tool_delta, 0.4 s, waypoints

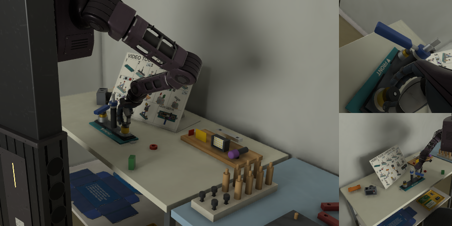R -164 568 1424, -1 100 -1, -61 0 79, 31, tips 12 18 104, 20 61 105, 5 62 106, -8 34 51, -18 34 46. Base. Camera 636, 1 34 94, 100 -3 0

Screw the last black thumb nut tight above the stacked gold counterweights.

R498500499500501456501t500500500i500500500m501499500r500500502l500500502 B500500500
